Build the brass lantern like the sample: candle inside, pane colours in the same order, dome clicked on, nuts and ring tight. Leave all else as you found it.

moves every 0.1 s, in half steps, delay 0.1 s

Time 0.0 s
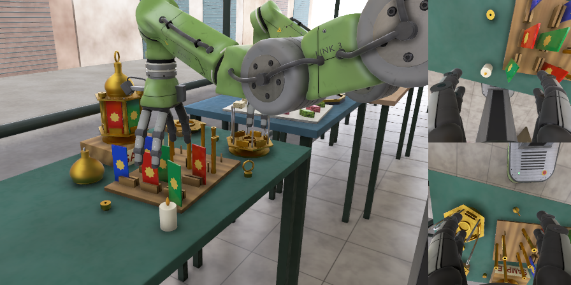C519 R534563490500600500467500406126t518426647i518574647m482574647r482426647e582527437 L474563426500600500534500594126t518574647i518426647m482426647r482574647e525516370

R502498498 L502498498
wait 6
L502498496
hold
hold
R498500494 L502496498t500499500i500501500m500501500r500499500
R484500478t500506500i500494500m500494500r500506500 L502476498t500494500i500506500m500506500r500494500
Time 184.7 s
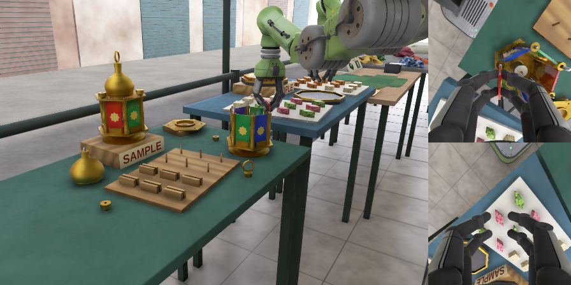C519 R601553589500600500405500469028t519478646i518522646m482522646r482478646e621512518 L542566528500600500400500495000t519507645i518493646m482493646r482507646e561514454

hold
hold
L500500496
L500502496
L502506496
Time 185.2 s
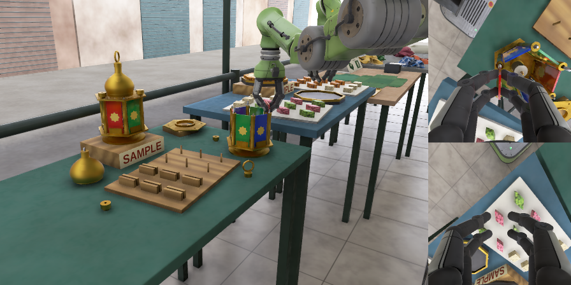C519 R601553589500600500405500469028t519478646i518522646m482522646r482478646e621512518 L542566528500600500400500495000t519507645i518493646m482493646r482507646e561514454

L502508496
L500510496
L500510498
L500510498
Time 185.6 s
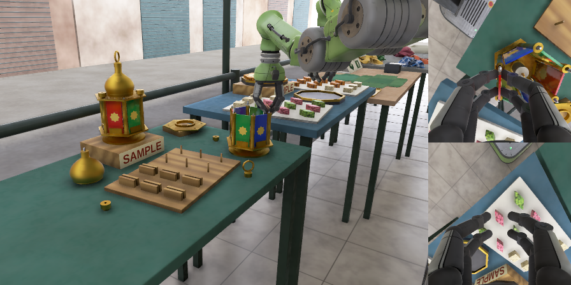C519 R601553589500600500405500469028t519478646i518522646m482522646r482478646e621512518 L542568528500600500400500495000t519507645i518493646m482493646r482507646e561515453

L500510496
L500510496t500481489i500529481r500471482
L500510498
L500508498
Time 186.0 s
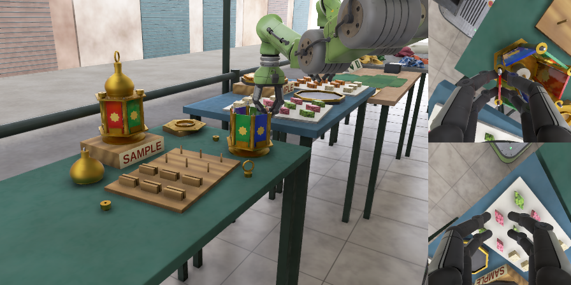C519 R601553589500600500405500469028t519478646i518522646m482522646r482478646e621512518 L542571528500600500400500495000t519507645i518493646m482493646r482507646e561516453

L500506496
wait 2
Lt500482490i500528482m500529482r500472483
L502500498t500491496i500514493m500515493r500486493
Lt500501500i500501500m500501500r500499500
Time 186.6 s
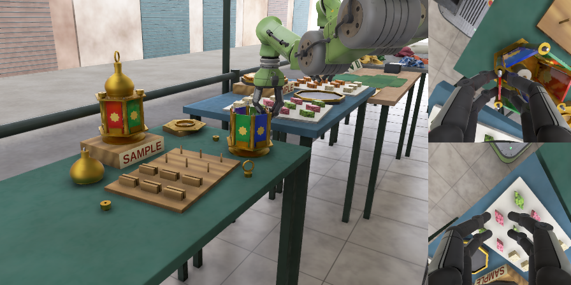C519 R601553589500600500405500469028t519478646i518522646m482522646r482478646e621512518 L542572528500600500400500495000t519507645i518494645m482493646r482507646e561517453

Li500499500m500499500r500501500
Lt500501500i500499500m500498500r500501500
L500498498t500501499i500498499m500498499r500501499
L500496498t500503499i500497499m500497499r500503499
L500494496t500511500i500489500m500489500r500510500
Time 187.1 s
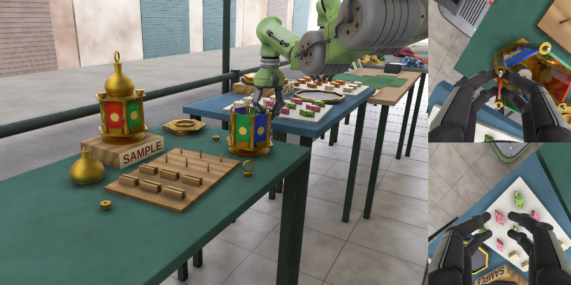C519 R601553589500600500405500469028t519478646i518522646m482522646r482478646e621512518 L542572528500600500400500495002t519510646i518491646m482491646r482509646e561517453

L500488496t500515501i500485501m500485501r500515501
L500468498t500512501
L500446498
L500434498
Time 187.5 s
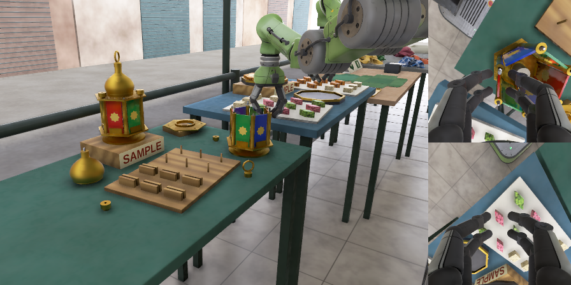C519 R601553589500600500405500469028t519478646i518522646m482522646r482478646e621512518 L542569528500600500400500495029t519523646i518478646m482478647r482522647e561516453

L502434496
L502442496
L502454498
L500474498
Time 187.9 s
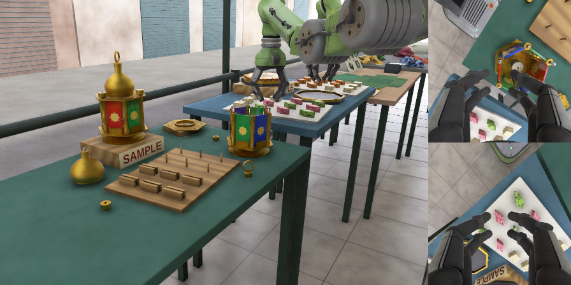C519 R601553589500600500405500469028t519478646i518522646m482522646r482478646e621512518 L542556528500600500400500495033t519525646i518476647m482475647r482525647e561510454

L500490498
hold
hold
B500500499
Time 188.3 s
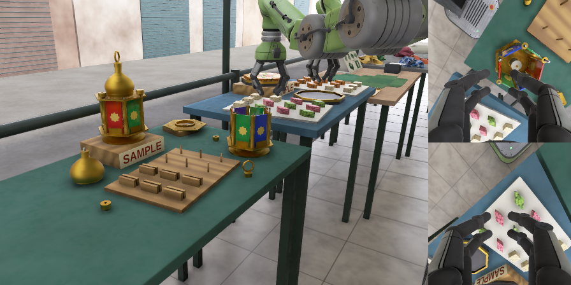C519 R601553589500600500405500469028t519478646i518522646m482522646r482478646e621512518 L542553528500600500400500495033t519525646i518475647m482475647r482525647e561508455

B502502494
B505506484
B509511471
B514516460
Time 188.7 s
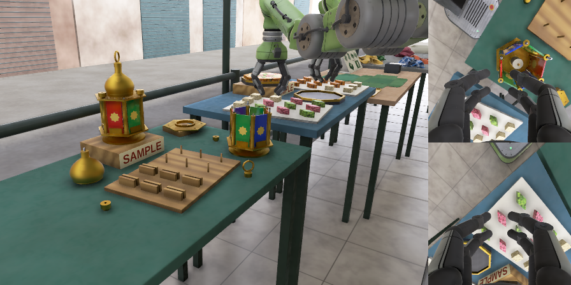C519 R604553589500600500404500472028t519478646i518522646m482522646r482478646e621512518 L543553530500600500400500498033t519525646i518475647m482475647r482525647e560508456

B518520450
B520523441
B522525433
B525527427
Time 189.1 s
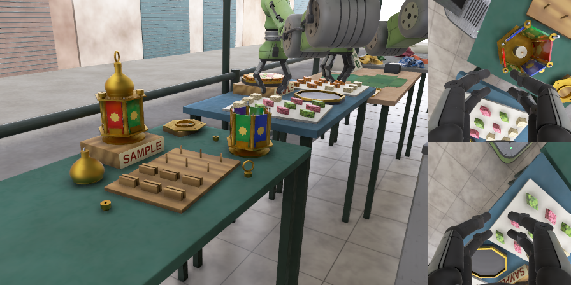C519 R616553587500600500401500487028t519478646i518522646m482522646r482478646e622512514 L546553538500600500401500514033t519525646i518475647m482475647r482525647e553508461

B527529423
B528530421
B528530420
B527528422
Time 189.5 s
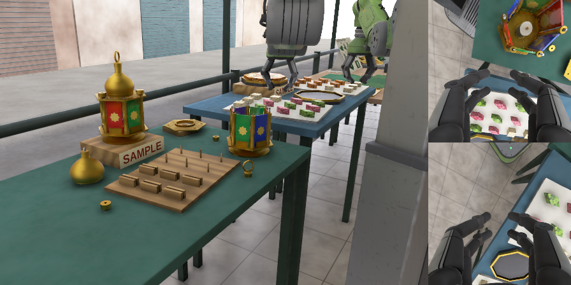C519 R633553580500600500400500510028t519478646i518522646m482522646r482478646e622512508 L555553548500600500407500536033t519525646i518475647m482475647r482525647e543508472

B525527426
B524526431
B521524438
B518520446
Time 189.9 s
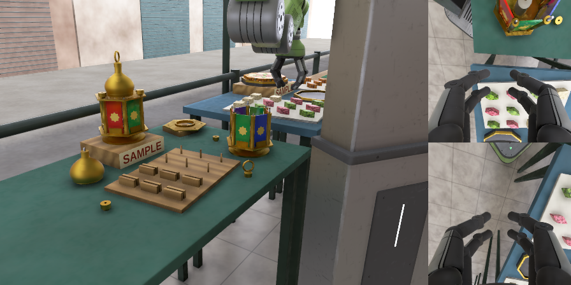C519 R648553571500600500405500531028t519478646i518522646m482522646r482478646e622512502 L564553556500600500417500555033t519525646i518475647m482475647r482525647e537508485

B514516456
B511513467
B507509479
B503504491
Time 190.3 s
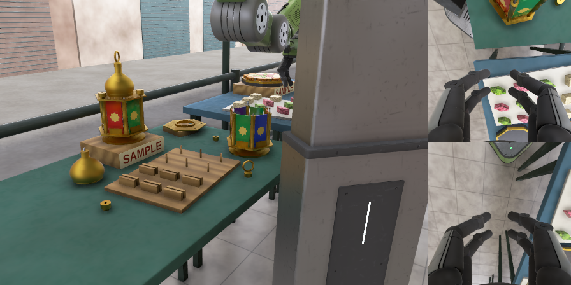C519 R655553564500600500409500542028t519478646i518522646m482522646r482478646e621512499 L570553560500600500424500565033t519525646i518475647m482475647r482525647e534508493

hold
hold
hold
hold
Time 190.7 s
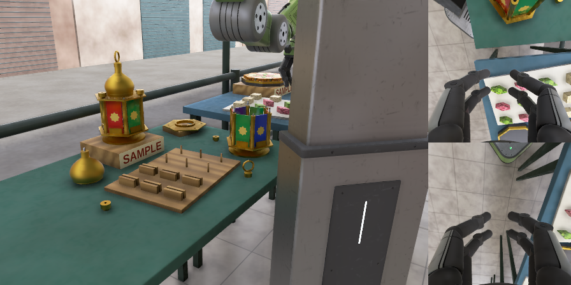C519 R655553563500600500410500543028t519478646i518522646m482522646r482478646e620512498 L571553560500600500424500565033t519525646i518475647m482475647r482525647e534508494

hold
hold
hold
hold
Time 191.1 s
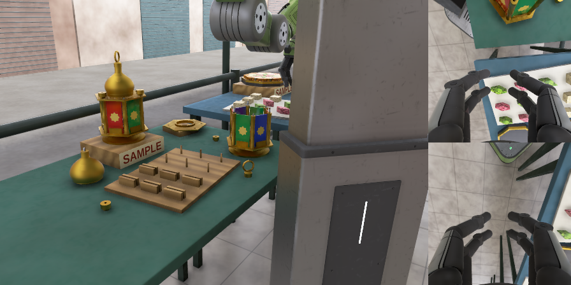C519 R655553564500600500410500543028t519478646i518522646m482522646r482478646e620512498 L570553560500600500424500565033t519525646i518475647m482475647r482525647e534508494

hold
hold
L474502502
L446506506
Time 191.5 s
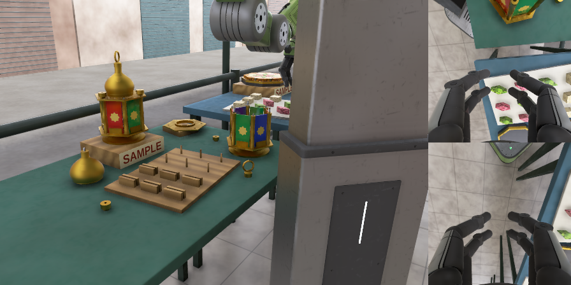C519 R655553563500600500410500543028t519478646i518522646m482522646r482478646e620512498 L570553560500600500424500565033t519525646i518475647m482475647r482525647e534508494

L422508510
L408510512500496500500
L396512514500492500500
L392514516500490500500
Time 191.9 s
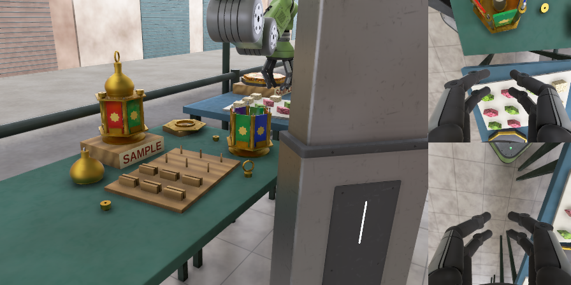C519 R655553563500600500410500543028t519478646i518522646m482522646r482478646e620512498 L553555562500600500423500564033t519525646i518475647m482475647r482525647e527510492

L390514516500488500500
L390514516500486502500
L390514516500486502500
L390514516500488502500
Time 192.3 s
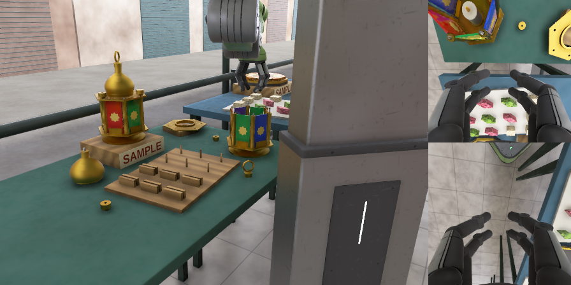C519 R655553563500600500410500543028t519478646i518522646m482522646r482478646e620512498 L530558566500600500418501557033t519525646i518475647m482475647r482525647e518512492

L390514516502488500500
L390512516502488500500
L388514516500486502500
L390514516500486502500
